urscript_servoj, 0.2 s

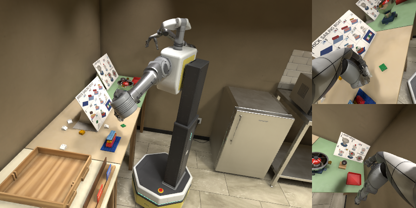R joints 14 78 16 131 76 -93 40, 505 -456 471, 0 0 -100, 100 0 0, 104, tips 9 -10 133, 25 112 135, 7 113 135, -11 113 131. L joints -18 80 -23 144 -159 48 -125, 287 299 120, 0 -2 -100, -97 26 0, 25, tips 15 -29 134, 25 -71 135, 7 -71 135, -11 -47 60. Torso joints 828. Base. Camera -468 1309 951, 38 -79 -48, -87 -49 11
servoj([0.2471, 1.3696, 0.2873, 2.2807, 1.3201, -1.6152, 0.7019]) # right
rq_move(0) # right
set_thumb([0.009, -0.010, 0.133]) # right
set_index([0.025, 0.112, 0.135]) # right
set_middle([0.007, 0.113, 0.135]) # right
set_ring([-0.011, 0.113, 0.131]) # right
servoj([-0.3173, 1.3961, -0.4044, 2.5121, -2.7745, 0.8419, -2.1883]) # left
rq_move(193) # left
set_thumb([0.015, -0.029, 0.134]) # left
set_index([0.025, -0.071, 0.135]) # left
set_middle([0.007, -0.071, 0.135]) # left
set_ring([-0.011, -0.047, 0.060]) # left
set_torso([0.828])
set_base([0.000, 0.000, 0.0000])

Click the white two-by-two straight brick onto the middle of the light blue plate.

servoj([0.2500, 1.3715, 0.2840, 2.2800, 1.3196, -1.6154, 0.7023]) # right
servoj([-0.6106, 1.3934, -0.1136, 2.5003, -2.7756, 0.8177, -2.1218]) # left
rq_move(229) # left
set_thumb([0.017, -0.063, 0.121]) # left
set_index([0.023, -0.053, 0.130]) # left
set_middle([0.006, -0.054, 0.128]) # left
set_base([0.000, 0.000, 0.0002])
